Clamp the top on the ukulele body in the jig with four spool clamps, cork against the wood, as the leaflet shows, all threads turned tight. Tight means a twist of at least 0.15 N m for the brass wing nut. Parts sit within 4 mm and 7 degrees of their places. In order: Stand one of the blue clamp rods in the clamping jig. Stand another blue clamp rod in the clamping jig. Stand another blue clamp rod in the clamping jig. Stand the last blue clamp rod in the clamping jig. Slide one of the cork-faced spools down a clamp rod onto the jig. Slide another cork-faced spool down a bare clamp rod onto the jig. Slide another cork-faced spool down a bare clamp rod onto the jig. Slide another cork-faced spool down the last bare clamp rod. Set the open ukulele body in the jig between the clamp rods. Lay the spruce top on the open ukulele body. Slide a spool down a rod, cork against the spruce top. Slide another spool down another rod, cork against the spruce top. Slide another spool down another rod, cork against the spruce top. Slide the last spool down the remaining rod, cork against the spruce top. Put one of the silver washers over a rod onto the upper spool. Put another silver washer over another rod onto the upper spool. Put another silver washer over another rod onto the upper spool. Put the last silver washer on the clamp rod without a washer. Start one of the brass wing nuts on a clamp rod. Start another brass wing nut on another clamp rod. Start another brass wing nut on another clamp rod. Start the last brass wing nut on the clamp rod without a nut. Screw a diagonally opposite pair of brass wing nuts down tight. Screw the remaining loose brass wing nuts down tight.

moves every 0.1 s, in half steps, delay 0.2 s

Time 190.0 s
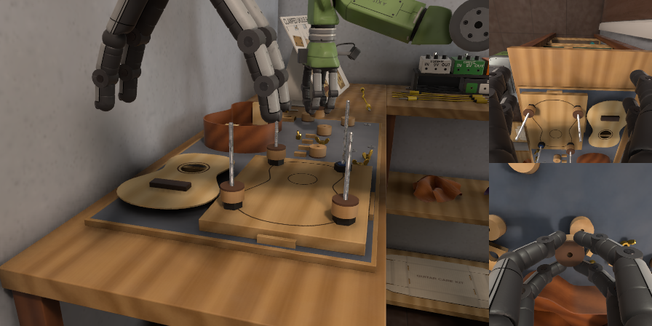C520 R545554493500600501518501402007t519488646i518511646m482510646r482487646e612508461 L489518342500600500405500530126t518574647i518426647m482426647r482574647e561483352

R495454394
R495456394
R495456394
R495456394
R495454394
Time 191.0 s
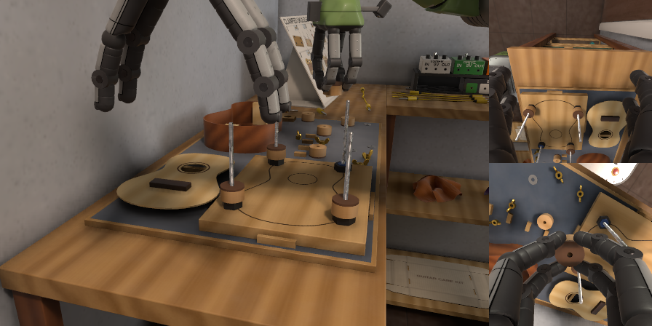C520 R541530437500600501518501402007t519488646i518511646m482510646r482487646e612497450 L489518342500600500405500530126t518574647i518426647m482426647r482574647e561483352

R498480443
R499492473
Re511472503
hold
R503498503
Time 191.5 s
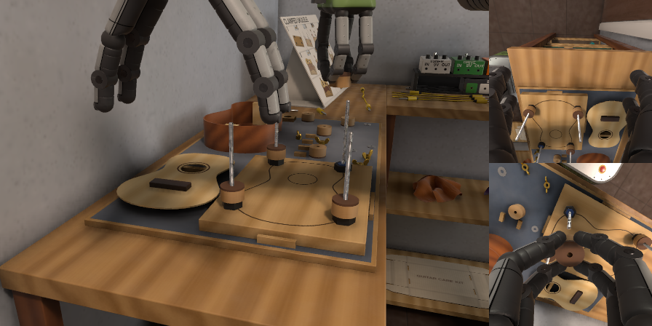C520 R539525421500600500518500402007t519488646i518511646m482510646r482487646e608490445 L489518342500600500405500530126t518574647i518426647m482426647r482574647e561483352

R511504503
R522518507498500501500e523510509
R527526508e527512509
R518524506m501487494r501511495e518510508
R509516502
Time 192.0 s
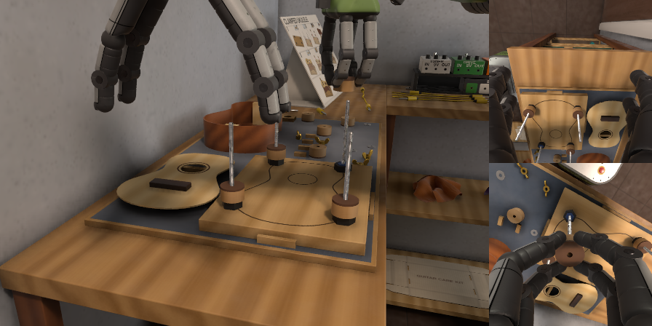C520 R542528422500600499518499402007t519488646i518511646m482510646r482487646e610491445 L489518342500600500405500530126t518574647i518426647m482426647r482574647e561483352

R504508501
hold
hold
hold
hold
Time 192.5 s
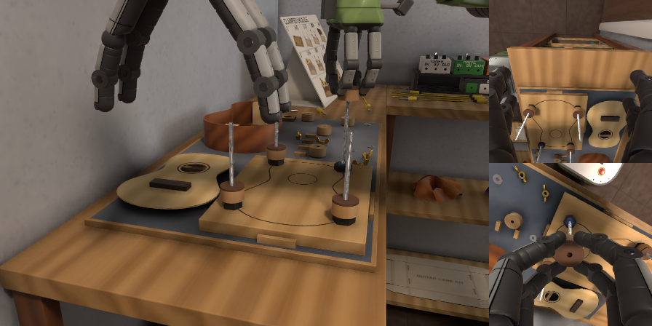C520 R543530423500600499518499402007t519488646i518511646m482510646r482487646e613493446 L489518342500600500405500530126t518574647i518426647m482426647r482574647e560483352

hold
R505498503
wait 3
R501502502t499509496i501488495m501488495r501511496
R500504500
R502506499
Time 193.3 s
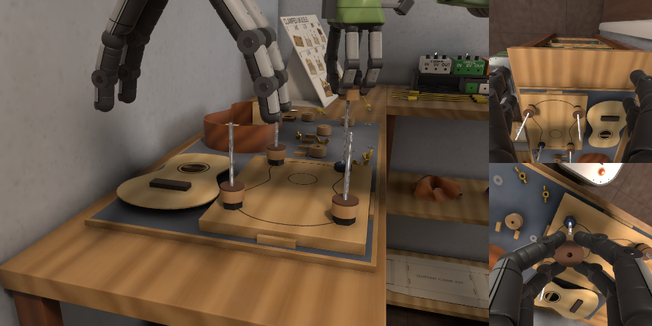C520 R544530423500600499518499402007t519488646i518511646m482510646r482487646e613493446 L489518342500600500405500530126t518574647i518426647m482426647r482574647e560483352

R502508499i501488495m501488495r501512496e502498499
R502506501i501488495m501488495r501512496
Ri501488495m501488495r501512496
Ri501488494m501488494r501511495
Ri501488495m501488494r501511495
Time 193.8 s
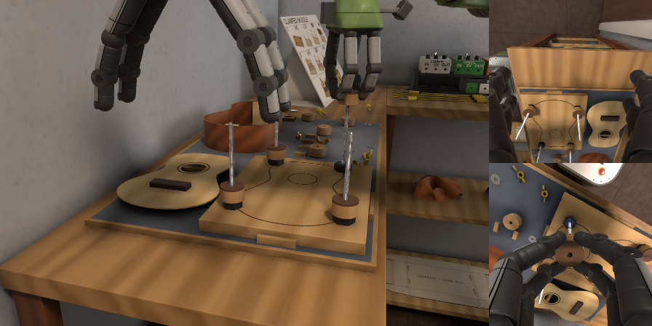C520 R543532423500600499518499402007t519488646i518511646m482510646r482487646e613493447 L489518342500600500405500530126t518574647i518426647m482426647r482574647e561483352

R502504501i501488495m501488494r501511495
R502526501i501488495m501488494r501511495e504508501
R502550501i501488495m501488495r501511496e507516502
R502564501i501488495m501488495r501511496
R502570501i501488495m501488495r501511496
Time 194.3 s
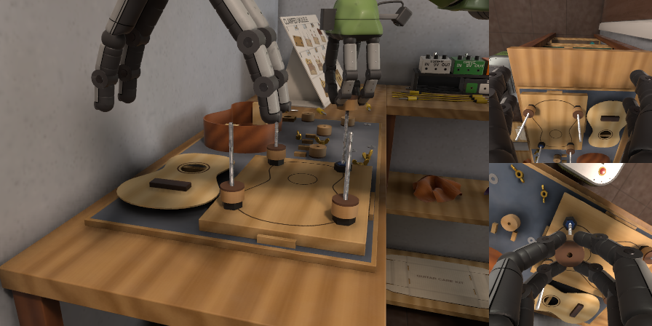C520 R544536423500600499518499402007t519488646i518511646m482510646r482487646e614494447 L489518342500600500405500530126t518574647i518426647m482426647r482574647e561483352

R502572501i501488495m501488495r501511495
R502570501i501488495m501488495r501511495
R502556501i501488495m501488495r501511496
R502540501i501488495m501488495r502511496
R502522501i502488495m502488495r502511496
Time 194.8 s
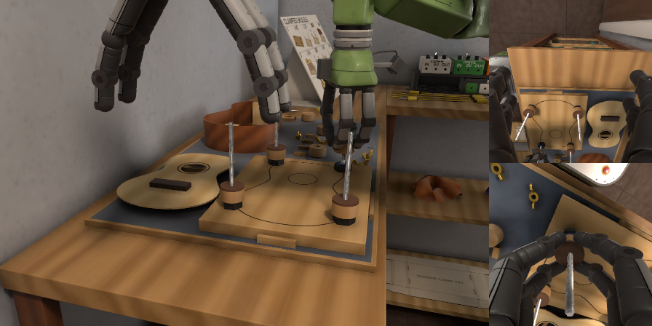C520 R543556423500600499518499402007t519488646i518511646m482510646r482487646e616503447 L489518342500600500405500530126t518574647i518426647m482426647r482574647e561483352

Ri502488495m502488495r502511496
Ri502488495m502488495r502511496
Ri502488495m502488495r502511496
Rt499507497i501491496m501491496r501509497
Rt500502499i500497499m500497499r500503499
R502500501502502499500t500499500i500501500m500501500r500499500
R502500501500500500500t500499500i500501500m500501500
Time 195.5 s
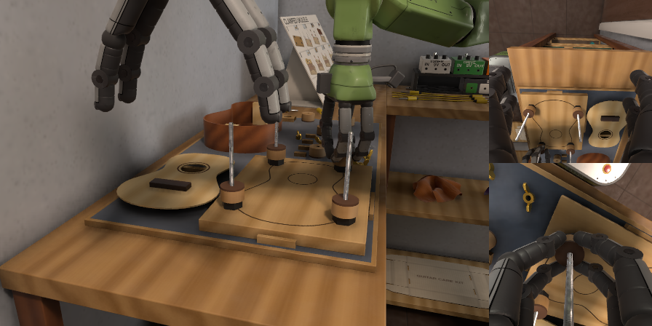C520 R543558423500600499518499402007t519488646i518511646m482510646r482487646e616504448 L489518342500600500405500530126t518574647i518426647m482426647r482574647e560483352

R502500499500498500500t500498500i500502500m500502500r500498500
R502498501t500498500i500502500m500502500r500498500
R502492501t500494500i500506500m500506500r500494500
R502468501t499487500i500512500m500514500r500488500
R502440499t499484500i500516500m500518500r500484500
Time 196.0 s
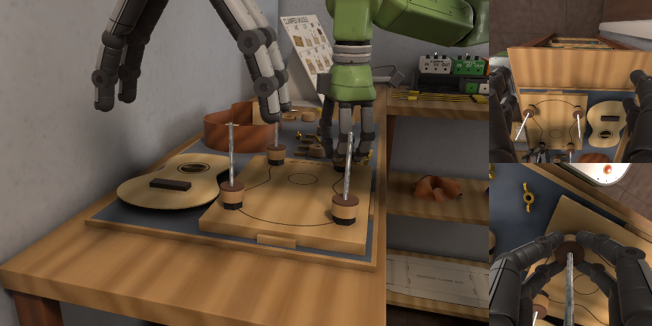C520 R543558423500600500518500402012t519486646i518514646m482513646r482485646e616504447 L489518342500600500405500530126t518574647i518426647m482426647r482574647e560483352

R502414501t500483500i500519500m500519500r500482500
R500402508500498500500t500483500i500519500m500519500r500481500
R487404528500486500500t500483500i500519500m500518500r500481500
R474420552500474500500t500482500i500519500m500519500r500480500
R462448576502466499500t500482500i500519500m500519500r500481500
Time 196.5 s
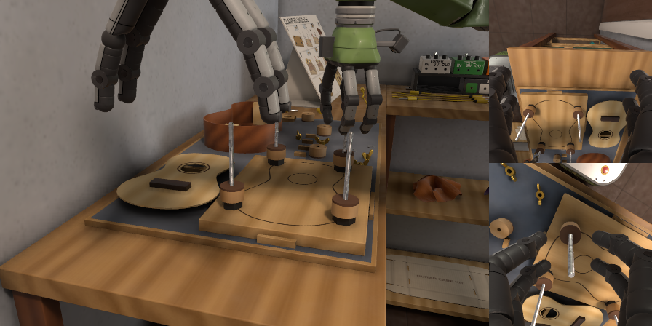C520 R543542423500600500519500402054t519464647i518534646m482535646r482465647e615498447 L489518342500600500405500530126t518574647i518426647m482426647r482574647e561483352

R453474591502462499500t500482500i500519500m500519500r500481500
R450498595500460500500t500483500i500519500m500519500r500481500
R452514595500458500500t500483500i500517500m500516500r500485500
R453524597502458499500t500490500
R452524595502460501500
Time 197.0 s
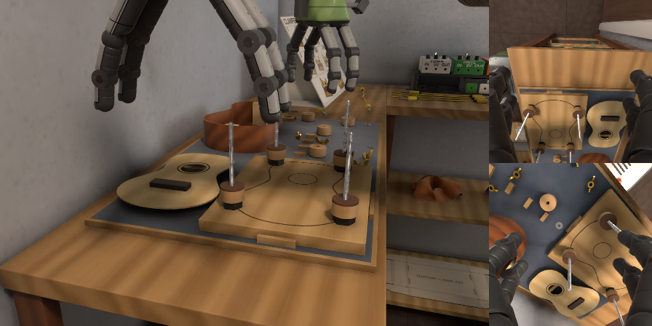C520 R533530442500600499547499412111t519436647i518563647m482564647r482435647e607488450 L489518342500600500405500530126t518574647i518426647m482426647r482574647e560483352

R450526595501460502500m500501500
R450526595501458502500
R450524595501458504500
R450524595501460504500
R450524595503460503500
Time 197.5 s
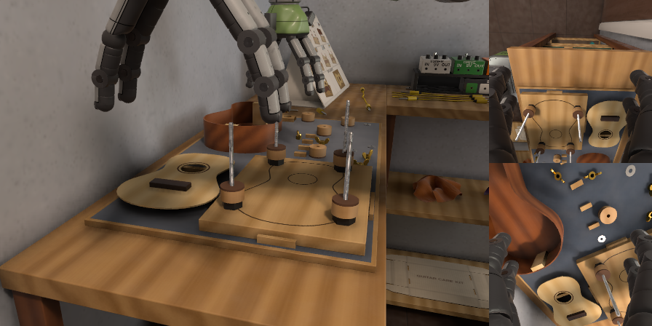C520 R520537468501600499576498435126t519426647i518574647m482574647r482426647e595486457 L489518342500600500405500530126t518574647i518426647m482426647r482574647e561484352

R453524591502460501500
R461530574501468502500
R471534555501478504500
R485524531
hold
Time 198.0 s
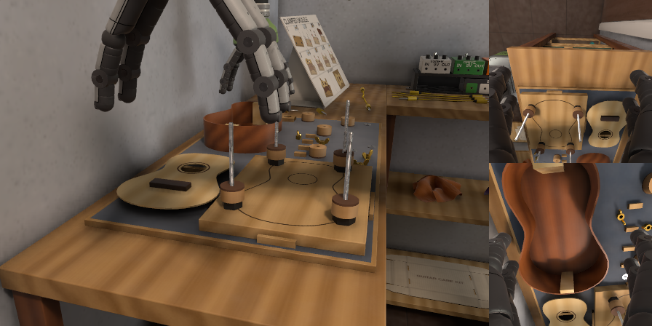C520 R508544491501600499594499465126t519426647i518574647m482574647r482426647e581482468 L489518342500600500405500530126t518574647i518426647m482426647r482574647e561484352

hold
hold
R501500498500498500500
hold
R502512499
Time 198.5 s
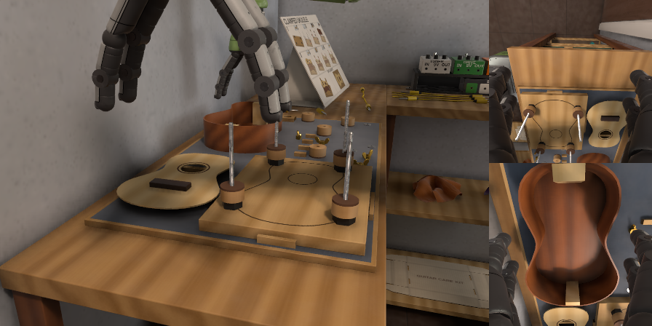C520 R506547495500600500595500469126t519426647i518574647m482574647r482426647e579482470 L489518342500600500405500530126t518574647i518426647m482426647r482574647e561483352

R502534499
R504548499
R504552499
R502538499
R502518499
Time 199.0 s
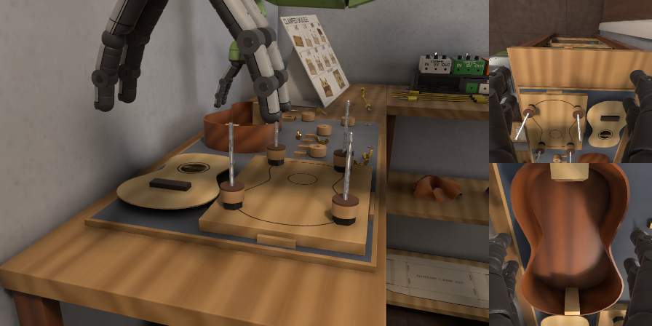C520 R505553495500600500595500470126t519426647i518574647m482574647r482426647e578484470 L489518342500600500405500530126t518574647i518426647m482426647r482574647e561483352

hold
hold
hold
Rt500505500i500495500m500495500r500505500
hold
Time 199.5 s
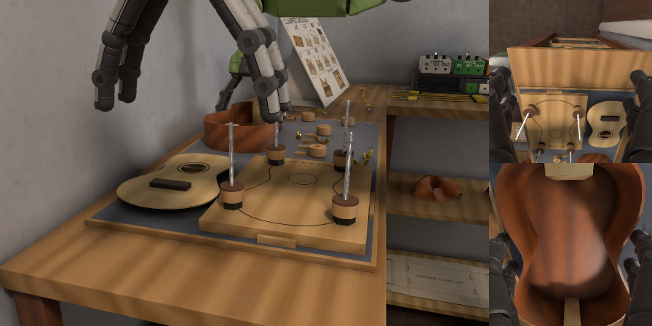C520 R505559495500600500595500470126t519426647i518574647m482574647r482426647e578486470 L489518342500600500405500530126t518574647i518426647m482426647r482574647e561483352

hold
Rt500503499i500496499m500496499r500503499
Rt500503500i500496500m500496500r500503500
Rt500503500i500496500m500495500r500504500
Rt500503500i500495500m500495500r500504500
Rt500503500m500495500r500504500
Rt500503500i500495500m500501500r500499500
Rt500503500i500495500m500501500
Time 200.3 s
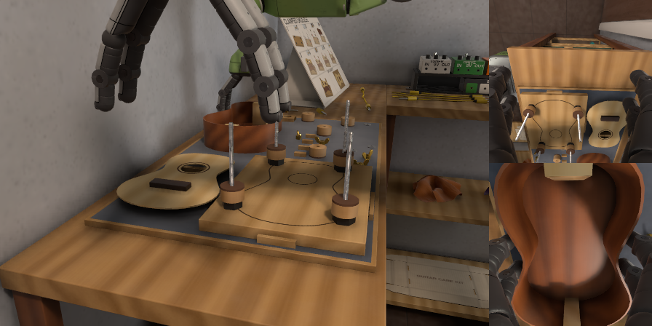C520 R505559495500600500595500470112t519435647i518563647m482564646r482435647e578486470 L489518342500600500405500530126t518574647i518426647m482426647r482574647e561483352

Rt500501500i500499500m500498500r500501500
Rt500504501i500491502m500488502r500511502
Rt500511502i500483502m500480502r500520502
Rt500516502i500476502m500475502r500525503
R502486499
R503466497
R506444482
R511426456
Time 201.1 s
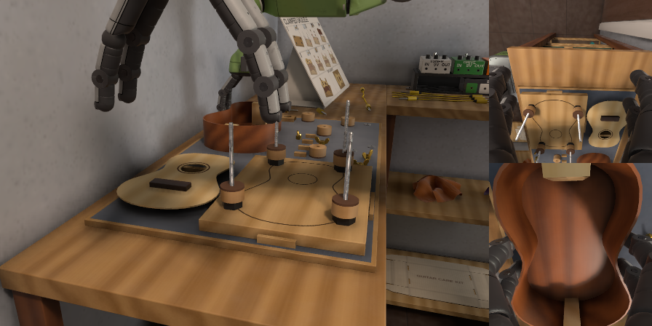C520 R505558495500600500595500470106t518438647i518560647m482562647r482436647e578486470 L489518342500600500405500530126t518574647i518426647m482426647r482574647e561483352

R516416436
R519412429
R518412427
R516410428
R515418424
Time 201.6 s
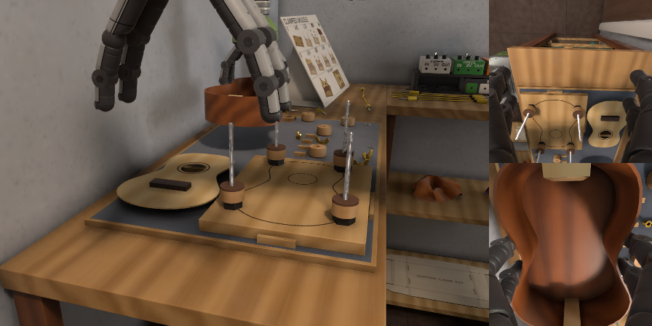C520 R508540483499600500595501470106t518438647i518560647m482562647r482436647e583483464 L489518342500600500405500530126t518574647i518426647m482426647r482574647e561483352

R518430417
R522454408e516472467 Le498502501
R525478398
R528492392
R527498390
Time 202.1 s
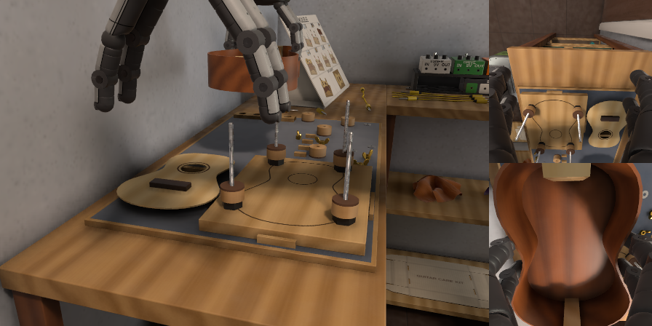C520 R512521462499600500595501470106t518438647i518560647m482562647r482436647e588476456 L489518342500600500405500530126t518574647i518426647m482426647r482574647e561483352

R525496390
R525498390
R526498392
R528498392
R526500400
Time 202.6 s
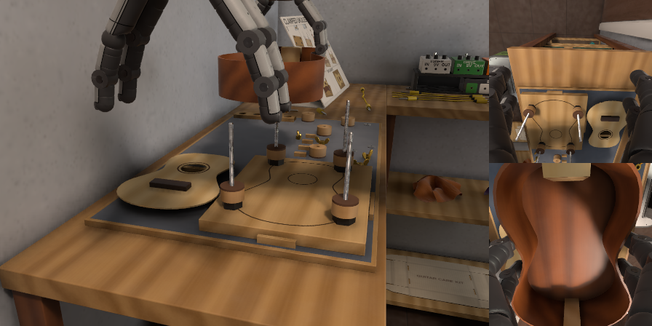C520 R518520433500600500595500470106t518438647i518560647m482562647r482436647e592477446 L489518342500600500405500530126t518574647i518426647m482426647r482574647e561483352

R522502416
R514502443
R508500475
hold
hold
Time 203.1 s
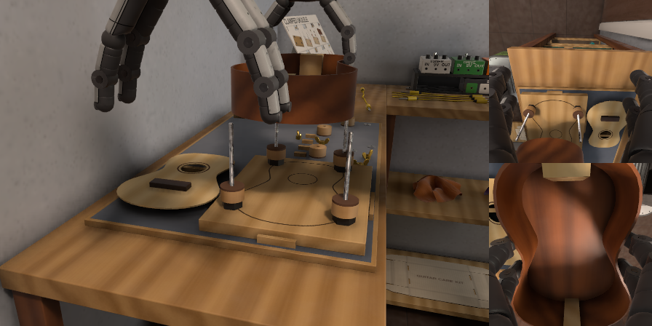C520 R523521409500600501595500470106t518438647i518560647m482562647r482436647e592478437 L489518342500600500405500530126t518574647i518426647m482426647r482574647e561483352

hold
hold
R504502501
R506506500498500499500
R505508503
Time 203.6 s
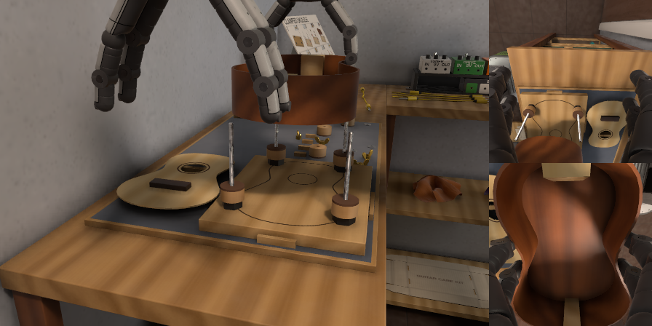C520 R523521409500600500595500470106t518438647i518560647m482562647r482436647e592478437 L489518342500600500405500530126t518574647i518426647m482426647r482574647e561483352

R503510503
R503514503
R502514501
R502508501
hold
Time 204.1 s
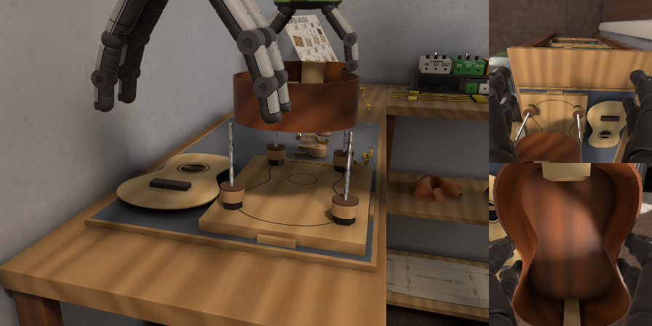C520 R524524409501600499595499470106t518438647i518560647m482562647r482436647e593480437 L489518342500600500405500530126t518574647i518426647m482426647r482574647e561483352

R502498501
hold
R504502501
R502520501
R502542501
R502556501
